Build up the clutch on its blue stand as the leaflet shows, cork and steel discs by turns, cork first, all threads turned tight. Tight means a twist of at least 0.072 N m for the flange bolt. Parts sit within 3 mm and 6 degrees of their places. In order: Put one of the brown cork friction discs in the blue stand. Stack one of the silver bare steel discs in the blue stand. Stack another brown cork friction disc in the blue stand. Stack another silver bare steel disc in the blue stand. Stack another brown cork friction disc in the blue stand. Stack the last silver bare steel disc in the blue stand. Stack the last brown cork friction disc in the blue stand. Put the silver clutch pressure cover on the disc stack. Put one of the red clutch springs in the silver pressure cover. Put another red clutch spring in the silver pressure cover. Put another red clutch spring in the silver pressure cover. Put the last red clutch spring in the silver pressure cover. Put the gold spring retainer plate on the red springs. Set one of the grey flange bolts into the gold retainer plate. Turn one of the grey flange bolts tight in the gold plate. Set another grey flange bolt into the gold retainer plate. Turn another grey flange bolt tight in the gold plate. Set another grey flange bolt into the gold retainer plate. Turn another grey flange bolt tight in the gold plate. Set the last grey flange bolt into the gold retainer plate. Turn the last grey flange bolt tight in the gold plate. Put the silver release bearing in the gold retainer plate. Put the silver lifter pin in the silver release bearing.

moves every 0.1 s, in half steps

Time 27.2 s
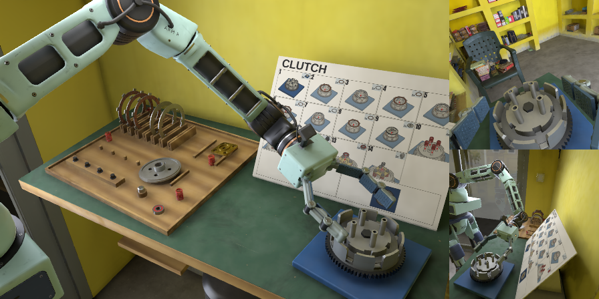C533 R557624386557533425421500439121e458538421

R469460535508496507500
R454466549516494511500
R438478561521492514500
R429492571524492517500
R425496578526492518500
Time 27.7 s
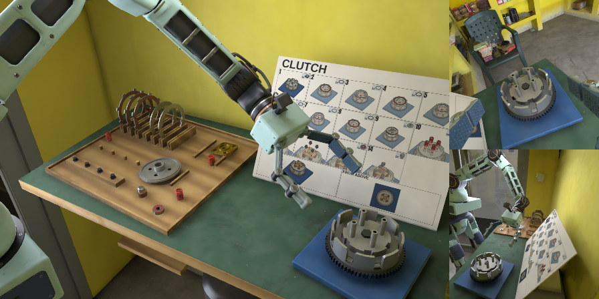C533 R543616401558551436425502434134e448518418

R423498578525490520500
R423498580527490520500
R423498578527490520500
R423498580527490520500
R423498578527490520500
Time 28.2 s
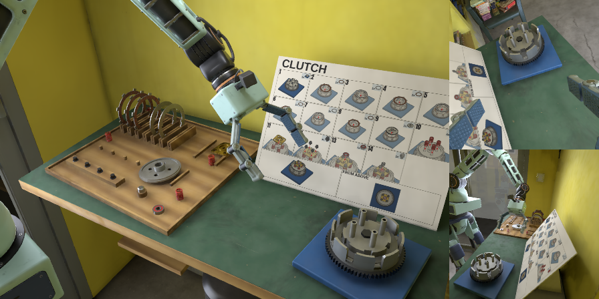C533 R522615422552574457432506427134e440502409

R423498580527490520500
R425498578527490520500
R423498580529490521500
R423498578527490520500
R423498580527490520500
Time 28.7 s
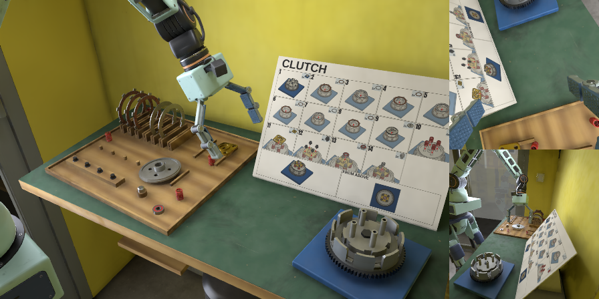C533 R501614444540590483437514423134e436493401

R422498581529488521500
R423498578527490520500
R423496578527490520500
R423498580529488521500
R423496580529488521500
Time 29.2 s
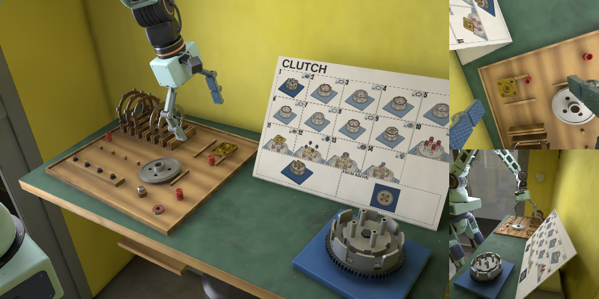C533 R479614465523597511443523421134e436490396

R423496580527490520500
R422496581527488520500
R423496580529488521500
R425496578529490521500
R425500578526490518500
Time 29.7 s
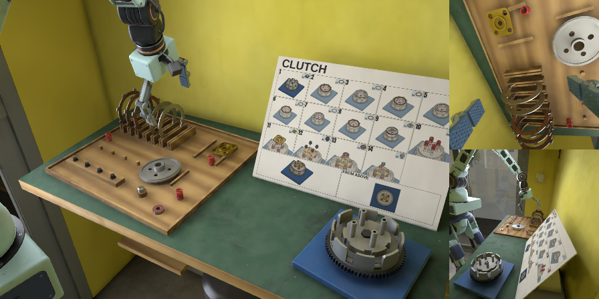C533 R457612487503593537446532423134e441491395

R428506577523490515500
R429514571517494513500
R435520565512496510500
R444522557
R456524545
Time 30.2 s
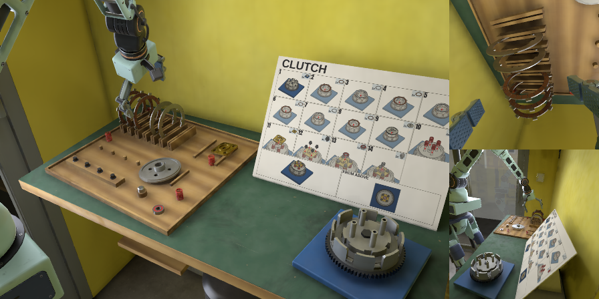C533 R439616505492587548447537424134e442498404

R470518531
R480512519
R491504508
hold
hold
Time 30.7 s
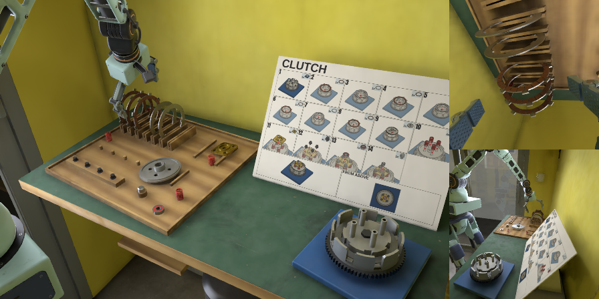C533 R434618510492587549446538424134e439501409

hold
hold
R501508502
R505518506
R507534510
R511544514
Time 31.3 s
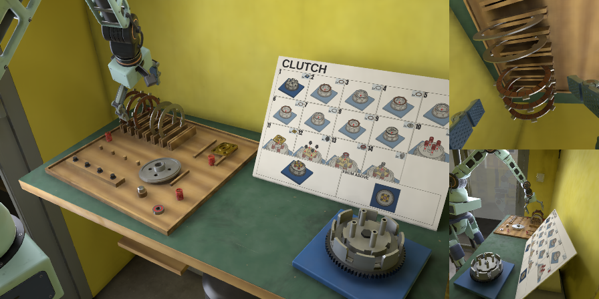C533 R435622511492587549446537424134e440504411

R513546514
R511542514
R507536510502500499500
R505530510
R504522507
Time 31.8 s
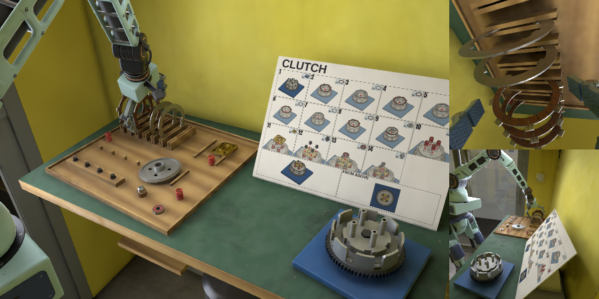C533 R438633515492587549447538425134e443512417

R505512506
hold
hold
R500500500500500500484
hold
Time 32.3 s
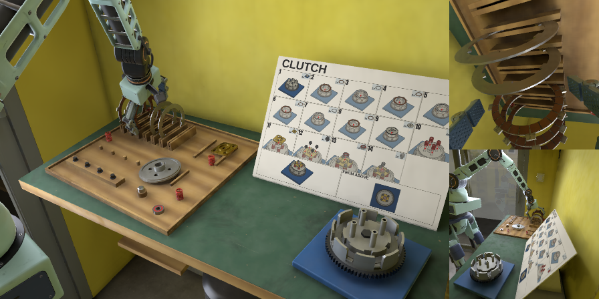C533 R438635515493587549447538425134e443513417

hold
hold
hold
hold
R499492498500500500496
R497480497
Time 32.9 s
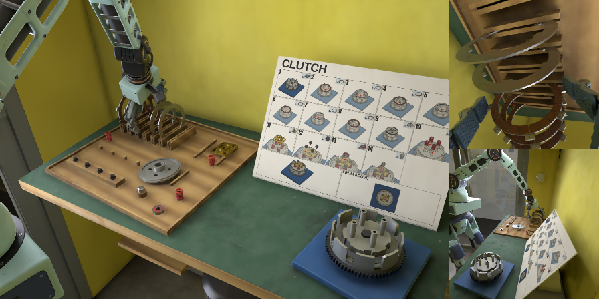C533 R438634515493587549447538425122e443513417

R495464494
R494448492498500499500
R493432488495502496500
R491420487492504493500
R492412485487504488500
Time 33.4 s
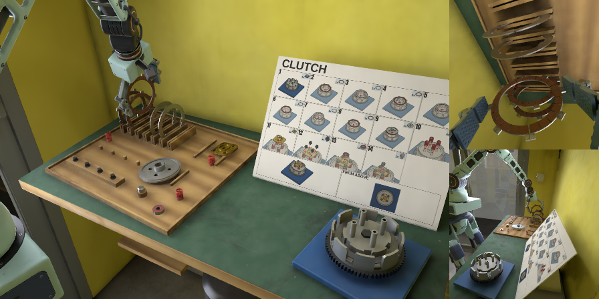C533 R436617512497589546447537424122e437502411

R498414479480506484500e426454481
R511428468476508481500e434466485
R527446458476508481500e451476488
R550472444476508481500
R565492434478508481500
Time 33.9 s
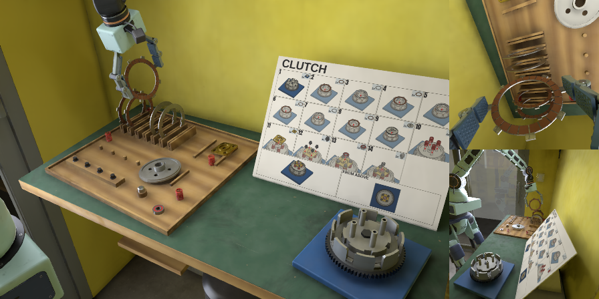C533 R443602500515595526447530421122e423493406

R573506428478506481500
R574508426478506483500
R576510424478508483500
R579510423478508481500
R576510424480506482500
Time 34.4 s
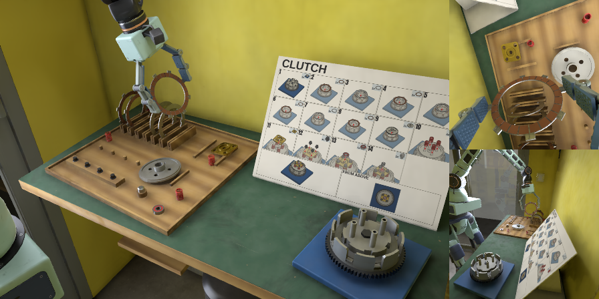C533 R464604480532595507447523419122e423491404

R574508424480506484500
R574508426480508484500
R574510424478508481500
R576510424478506481500
R574508426480506484500
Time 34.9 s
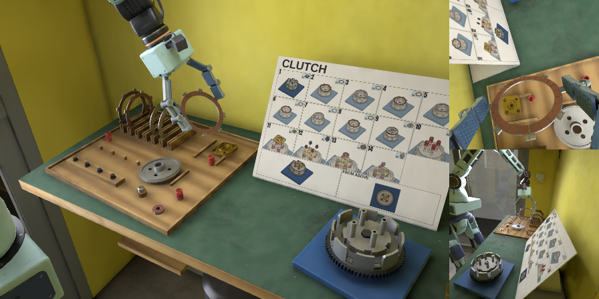C533 R485607459546588487445516418122e424492404

R574508426480508484500
R574508424480508482500
R574508426480506482500
R574508424478506481500
R576508424478506483500
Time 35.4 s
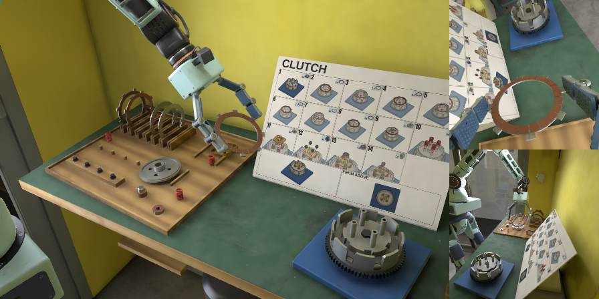C533 R506609438558575468442510419122e427496409

R574508426480506484500
R574508424480506482500e510532530
R574508426480506482500e511538532
R573506428480506482500
R574506426480506482500
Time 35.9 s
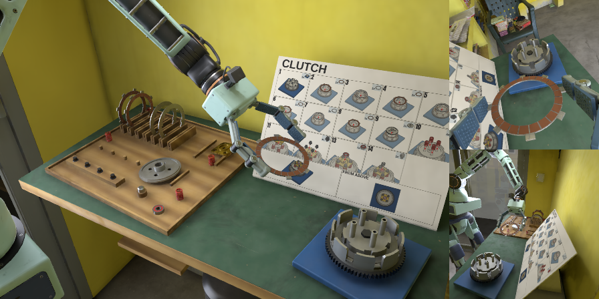C533 R527611418566557451438504422122e431505416

R574508426480506482500
R574508426480506484500
R571510429482506484500
R571512427484506485500
R566520432487502488500
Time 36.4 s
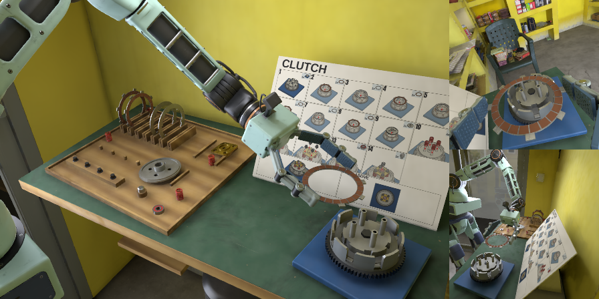C533 R547614397569538438433501425122e441521423

R558524438492500493500
R549528446497500497500
R541526458
R527522470
R516514482
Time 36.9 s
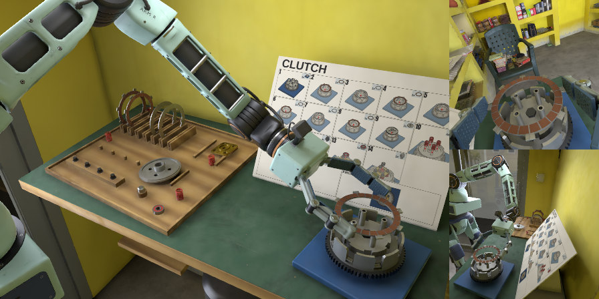C533 R558621385570534437433500425122e450531424

R507506492
hold
hold
R500504500
R500512500
R500522500
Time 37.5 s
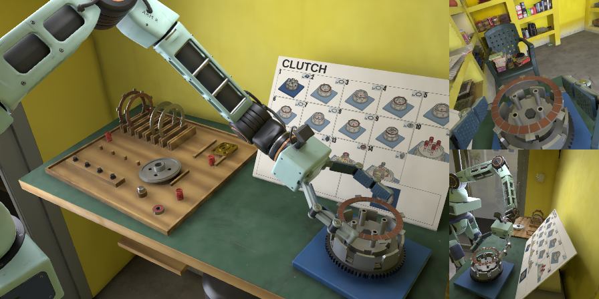C533 R559622385570535438433500425122e451533424

R500528500
R500526500
R500522500
R500516500
R500510500
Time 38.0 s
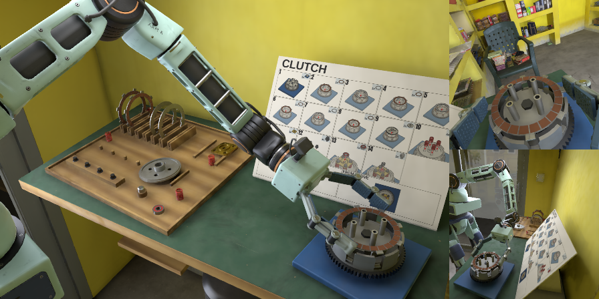C533 R559628385570534438433500425122e452538425

hold
hold
hold
R500500500500500500512
hold
hold
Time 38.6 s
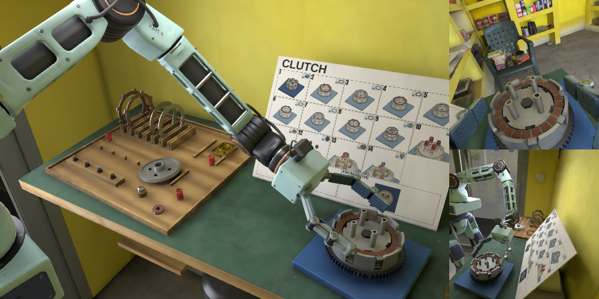C533 R559629385570535438434500425131e452538425

hold
hold
hold
R499492502
R497482503
R490468507
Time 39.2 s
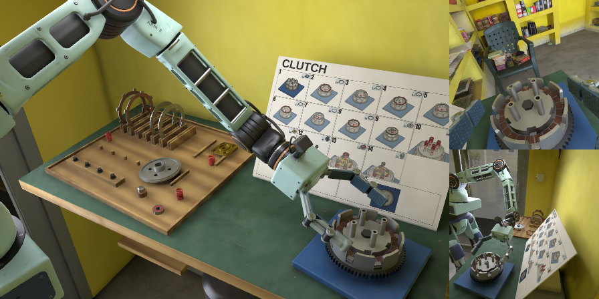C533 R558626385570535438434500425134e452537425

R483458516503502503487
R468458530508508507500
R454464543516512511500
R441478554521516514500
R430488563525518520500
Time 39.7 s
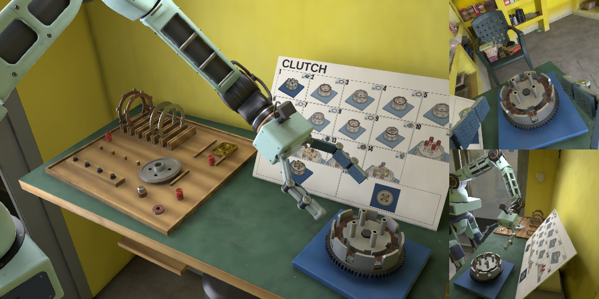C533 R546617396560549437427503432121e448521420

R424494569527520522500
R423496571529522523500
R423498571529522521500
R423496571529522521500
R421496573531522524500
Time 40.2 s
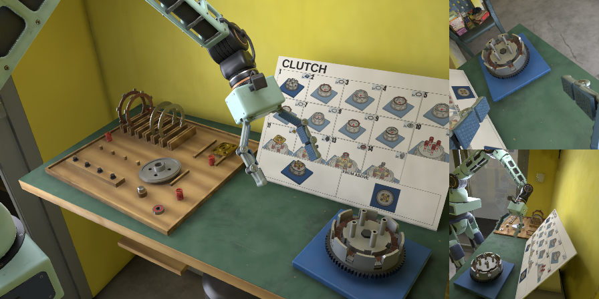C533 R525616416537575445415504448121e446509411

R421496573531522524500
R424496574529518523500
R423498578528514525500
R430496582528504525500
R438496584528494525500
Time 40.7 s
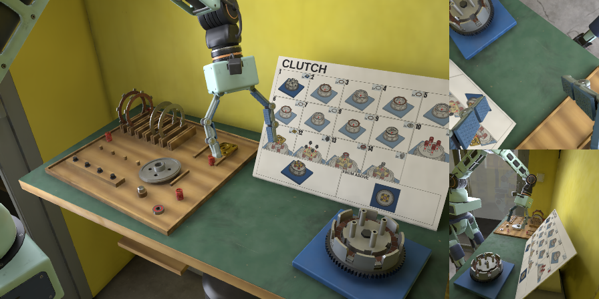C533 R504615437513593465410496457121e447503406

R442496591531486524500
R447496591531480524500
R446496593531476524500
R446494593531476524500
R448494593529476521500
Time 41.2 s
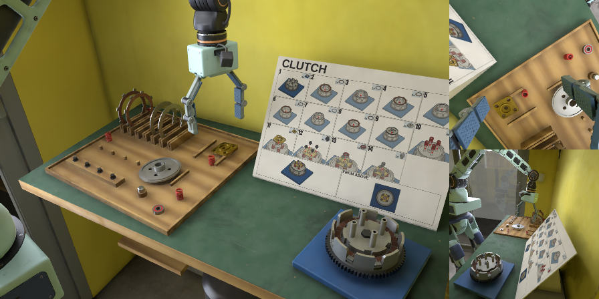C533 R489613462497600492422493438121e449501402

R447496595529476521500
R447496595531476524500
R446496593531476524500
R448500585527480520500
R445504580522484517500
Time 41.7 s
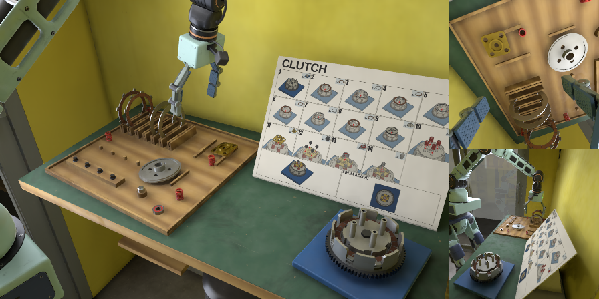C533 R474612486477596514438497422121e456507403

R442514571518488511500
R438522561512492508500
R445524546
R452524536
R464520525
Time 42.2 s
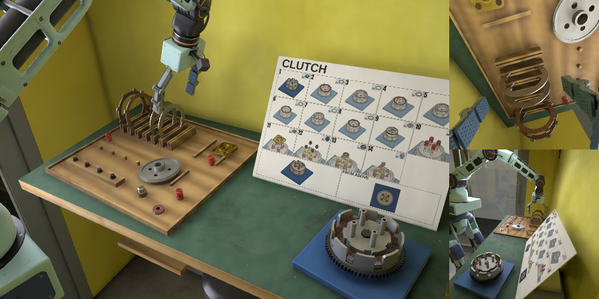C533 R459617500472594519442499418121e455514410

R478512517
R492504506
hold
hold
hold
R500508500
